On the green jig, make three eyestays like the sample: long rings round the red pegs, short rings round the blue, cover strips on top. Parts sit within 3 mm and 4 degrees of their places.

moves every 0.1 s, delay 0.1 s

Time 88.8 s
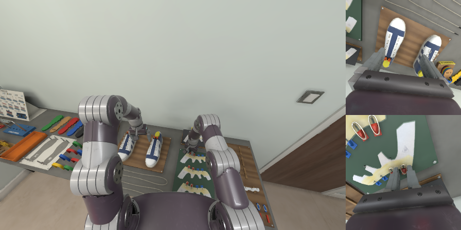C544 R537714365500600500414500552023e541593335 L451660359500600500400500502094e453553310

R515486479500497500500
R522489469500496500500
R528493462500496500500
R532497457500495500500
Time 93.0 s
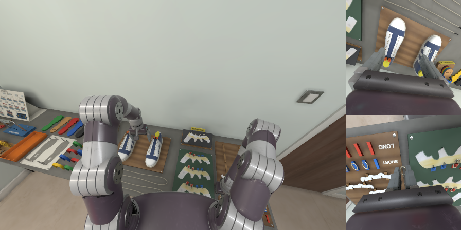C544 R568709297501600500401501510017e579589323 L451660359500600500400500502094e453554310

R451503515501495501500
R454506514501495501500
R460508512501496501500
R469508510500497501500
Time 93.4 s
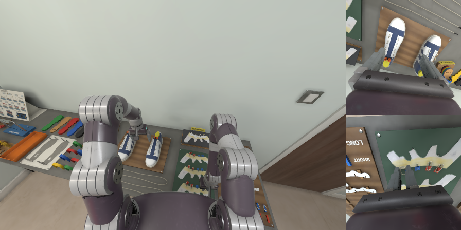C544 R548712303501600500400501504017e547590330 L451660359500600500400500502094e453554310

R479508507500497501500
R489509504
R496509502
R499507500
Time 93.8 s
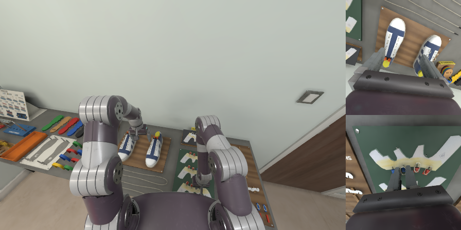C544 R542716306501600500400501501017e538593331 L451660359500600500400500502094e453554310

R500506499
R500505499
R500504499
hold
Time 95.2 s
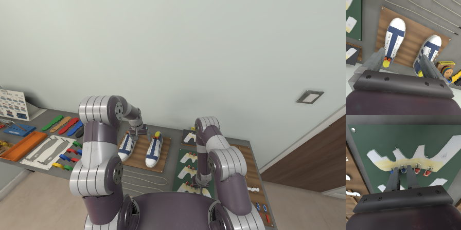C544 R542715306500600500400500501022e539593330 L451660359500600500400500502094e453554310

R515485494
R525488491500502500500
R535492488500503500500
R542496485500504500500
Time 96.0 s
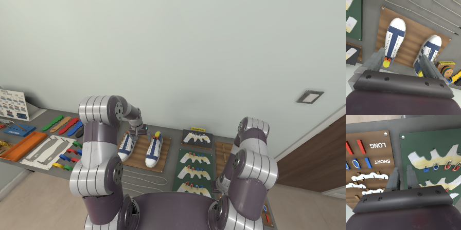C544 R573710296499600500401499510022e588588318 L451660359500600500400500502094e453554310

R546502484500504499500
R546505484500505499500
R544507485499504499500
R539508487499503499500
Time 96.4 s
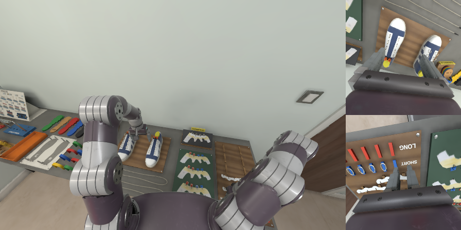C544 R592712289499600500401499516022e608587299 L451660360500600500400500502094e453554311

R531509491500503499500
R520509494
R511509496500501499500
R505508498
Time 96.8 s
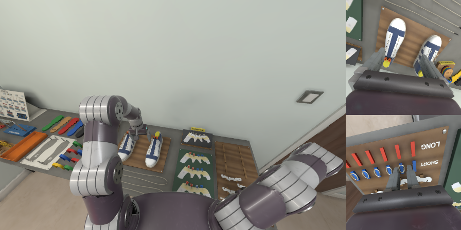C544 R602716286499600501402499519022e614590291 L451660360500600500400500502094e452554311

R501507499
R499505499
R499503499
hold
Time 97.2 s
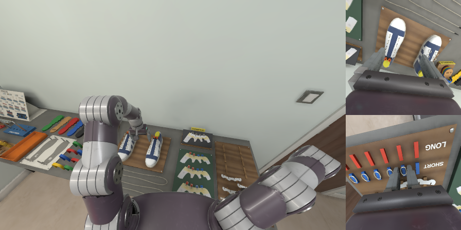C544 R603719286500600501402500519022e615593291 L451660360500600500400500502094e453554311

hold
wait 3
R498499500
hold
R499499499
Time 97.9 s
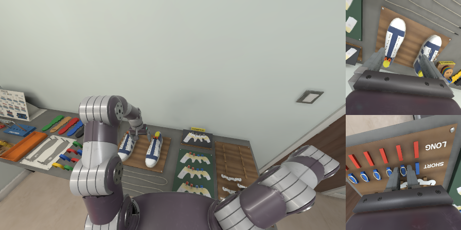C544 R603719286500600501402500519022e615593292 L451660360500600500400500502094e453554310

hold
hold
R499499499500500500493
hold
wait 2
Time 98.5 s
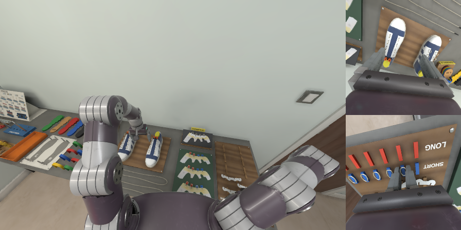C544 R602719286500600500402500519017e615593292 L451660360500600500400500502094e453554311

R500497499
R499491499
R497486500
R492483502
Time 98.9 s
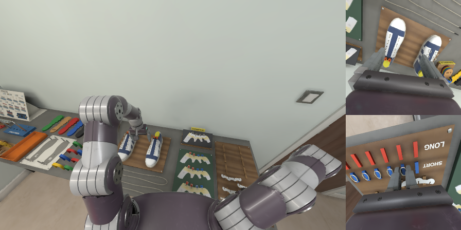C544 R602716286500600500402500519017e614590292 L451660360500600500400500502094e452554311

R484483505500498500500
R472486509500496500500
R462490512500496500500
R456495515500495500500
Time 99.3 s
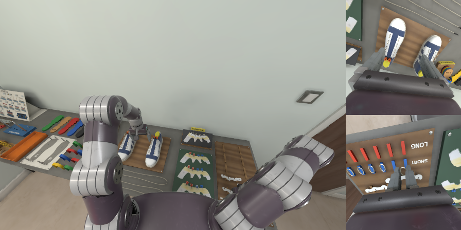C544 R591710290500600500401500515017e605585301 L451660360500600500400500502094e453554311

R453498516500495500500
R451499516500495500500
R450501516501494501500
R450503517501494501500
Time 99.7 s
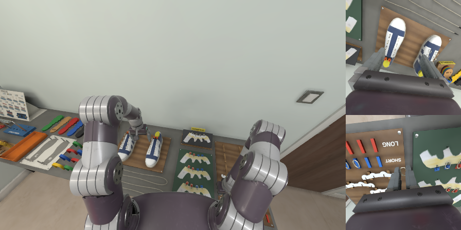C544 R570710298501600500400501507017e582588320 L451660359500600500400500502094e453554310

R453506516501495501500e430509531
R459508514500495501500
R468509511500496501500
R479509507
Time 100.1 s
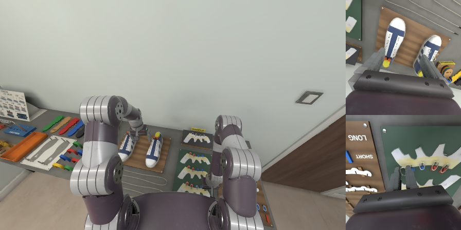C544 R553714304501600499400501500017e554592330 L451661359500600500400500502094e453554311

R488509504501499501500
R495508501
R499507500
R500507500
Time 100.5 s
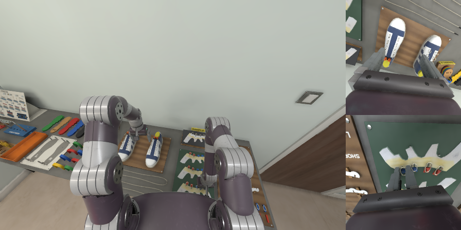C544 R550718306500600500400500499017e549596331 L451661359500600500400500502094e453554311

R500506499
R500503499
R500501499
hold
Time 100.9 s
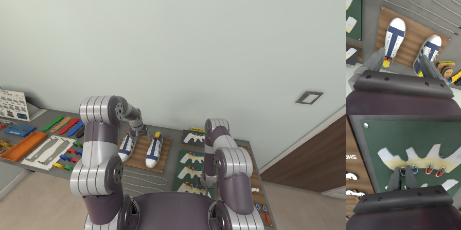C544 R550720306500600500400500499017e550598332 L451661359500600500400500502094e453554311

R500500499
hold
R500500499
hold
hold
R501500499
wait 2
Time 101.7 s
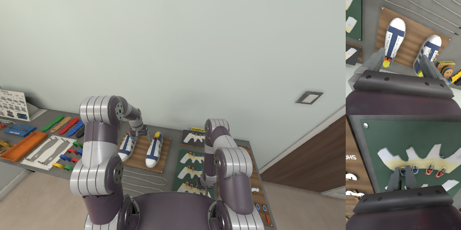C544 R550720305500600500400500499017e550598332 L451661359500600500400500502094e453554311

R500500499500500500504
hold
R500499499
R501494499
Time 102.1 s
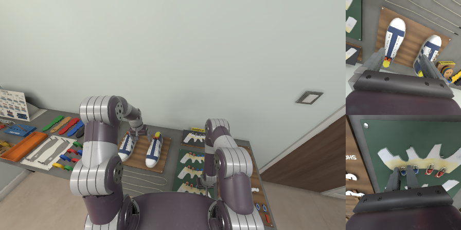C544 R550720305500600500400500499021e550598332 L451661359500600500400500502094e453554311

R501488499
R504482497
R510479495
R521481492500502500500
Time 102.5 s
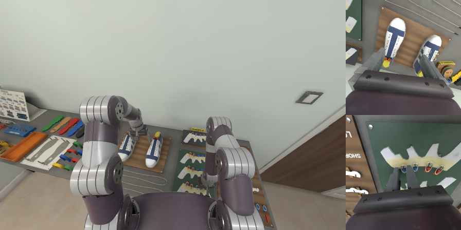C544 R551714305500600500400500499021e554591330 L451661359500600500400500502094e453554311

R531485489500503500500
R540491486500504500500
R545496484500505500500
R547499483500505499500
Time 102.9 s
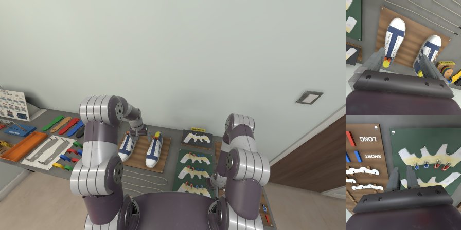C544 R566709300499600500400499504021e580586321 L451661359501600500400500502094e453554311

R547500483500504499500
R547500483500504499500
R547501483500505499500
R548504483499505499500
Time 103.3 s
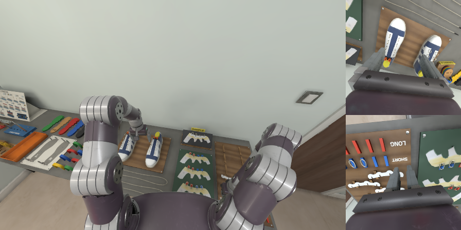C544 R586709293499600501401499510021e603584302 L451661360500600500400500502094e453554311

R547507483499505499500
R542509485500504499500
R536509488500503499500
R526508491499503499500
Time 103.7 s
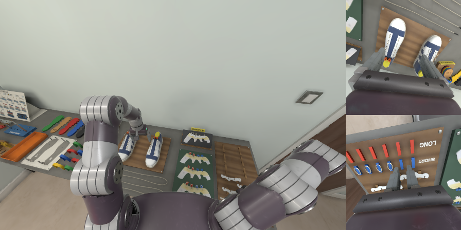C544 R605712286499600501401499517021e614586288 L451661360500600500400500502094e452554311

R517506494
R507503497
hold
hold
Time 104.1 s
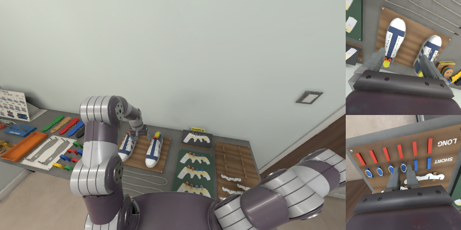C544 R612715284500600500402500519021e616587285 L451661360500600500400500502094e452554311

hold
hold
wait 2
R499499500
hold
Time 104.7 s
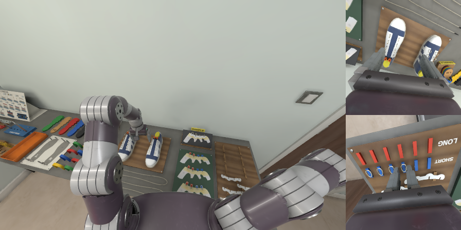C544 R612715284500600500402500519021e616587286 L451661360500600500400500502094e453554311

R499499499
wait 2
R499502499
R499507500500501500500
R499509500
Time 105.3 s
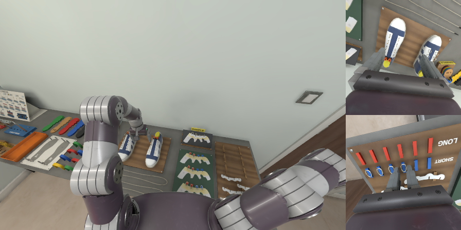C544 R612716284500600500402500519021e616589286 L451661360500600500400500502094e453554311

R499509499
R499507499
R499505499
hold
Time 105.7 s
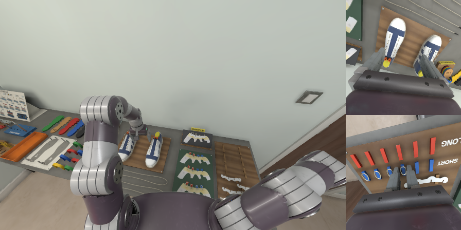C544 R612720284500600500402500520021e617593286 L451661360500600500400500502094e452554311

hold
hold
R499499499501500500494
hold
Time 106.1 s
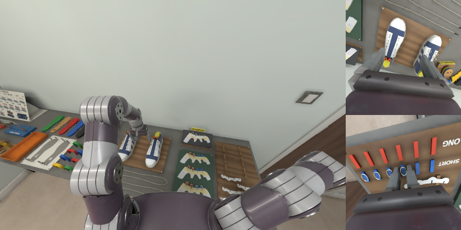C544 R612720284500600500402500520021e617593286 L451661360500600500400500502094e453554311

hold
hold
R499497499
R499491499
R498485500
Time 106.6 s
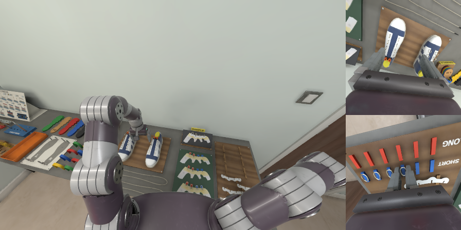C544 R612719284500600500402500520017e617591286 L451661360500600500400500502094e452554311

R493482504
R485482509
R475485516500499500500
R467490523500498500500
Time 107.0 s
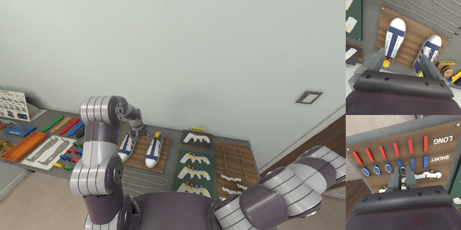C544 R607712288500600500402500520017e611585292 L451661360500600500400500502094e452554311

R462494528500497500500
R459497530500497500500
R457499531500497501500
R456500531501497501500
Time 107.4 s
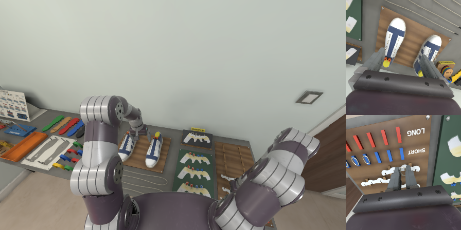C544 R591710300501600499401501516017e595584310 L451661360500600500400500502094e453554311

R457500530501497501500
R457500531501497501500
R458500532
R457501532501498501500
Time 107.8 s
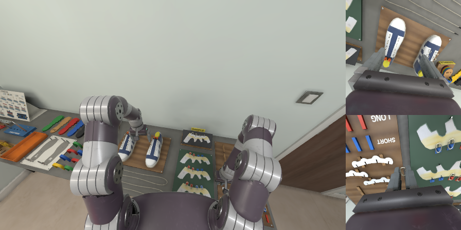C544 R572710314501600500401501511017e573584324 L451661359500600500400500502094e453554311

R457504531501497501500
R460506530501497501500
R465508527501498501500
R472509521500498501500
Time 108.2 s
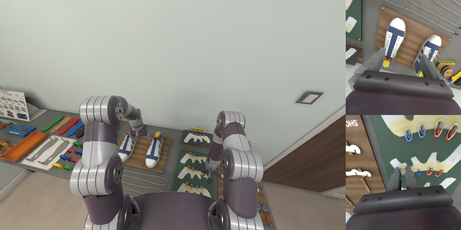C544 R554712327501600500400501508017e553586329 L451661359500600500400500502094e453554311

R482509514
R490508508501499500500
R496508503
R500508500
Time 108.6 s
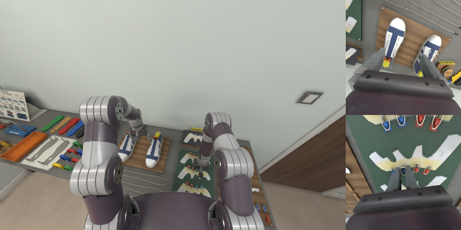C544 R547716333501600500400501506017e547589331 L451661359500600500400500502094e453554310

R501506500
R500505499
R500503499
R500502499
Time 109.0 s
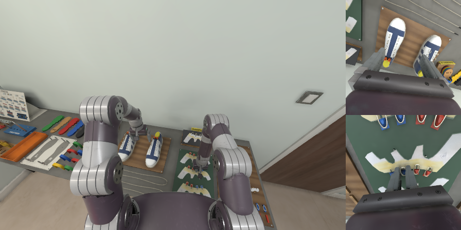C544 R547719333500600500400500506017e547592332 L451661359500600500400500502094e453554311

hold
hold
hold
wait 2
R501499499
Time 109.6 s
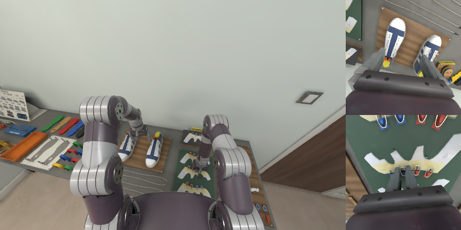C544 R547720333500600500400500506017e547592332 L451661359500600500400500502094e453554311

hold
hold
R500500499500500500505
hold
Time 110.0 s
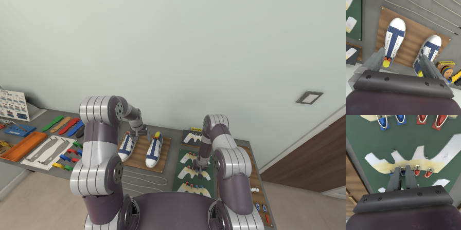C544 R547720333500600500400500506022e547592332 L451661359500600500400500502094e453554311

R500499500
R500494500
R501488499
R504484496
